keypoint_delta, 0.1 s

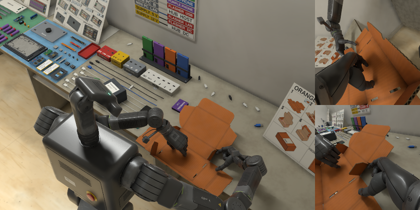R 224 1491 1040, -69 72 9, 12 0 99, 50, tips 15 2 125, 14 90 126, 6 44 74, -10 40 66, -21 39 60. L 49 1502 1102, 16 97 18, -77 1 64, 33, tips 13 -12 124, 15 -76 125, 6 -44 73, -10 -40 65, -22 -39 58. Base. Camera 2299, -2 73 68, 100 3 0

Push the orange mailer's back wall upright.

R479504505499498497493490506t500501500i500502500m500500500r500500500l500500500 L497516503503501493496500498t502497500i501499501m500500500r500500500l500500500 B500500500
